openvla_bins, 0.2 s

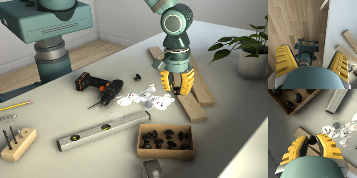R 124 -3 773, 8 88 47, -85 -19 50, 21. L 4 -606 1354, 5 86 51, 59 38 -71, 87. Camera 1184, -5 -86 -51

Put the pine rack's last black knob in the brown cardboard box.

125 146 98 132 195 162 52 128 128 128 128 128 128 254
